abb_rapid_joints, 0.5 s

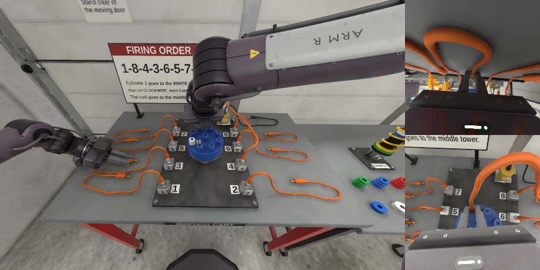R joints 138 15 -113 108 -62 7 -6, 521 8 138, 55 9 -83, 16 -99 0, 13. L joints 102 82 -110 95 -56 53 31, 459 299 5, 7 -83 -56, 100 8 0, 13. Torso joints 556. Base. Head 0 43. Camera 137 2 443, 73 0 -69, 0 -100 0
T_ROB_R: MoveAbsJ [138.1,14.9,-113.0,107.7,-62.2,7.4,-5.7], vmax, fine, tool0;
T_ROB_R: g_MoveTo 12.9;
T_ROB_L: MoveAbsJ [101.9,81.8,-110.1,95.1,-56.4,53.1,30.7], vmax, fine, tool0;
T_ROB_L: g_MoveTo 12.9;
Set_torso [556.4];
Set_base [0.0,0.0,0.0];
Set_head [0.0,43.1];

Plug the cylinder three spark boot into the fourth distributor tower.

T_ROB_R: MoveAbsJ [138.1,14.9,-113.0,107.6,-62.2,7.4,-5.7], vmax, fine, tool0;
T_ROB_R: g_MoveTo 23.9;
T_ROB_L: MoveAbsJ [101.8,81.8,-110.2,95.1,-56.2,52.9,30.7], vmax, fine, tool0;
T_ROB_L: g_MoveTo 0.0;
Set_base [-0.1,0.1,0.0];
Set_head [-0.1,43.1];
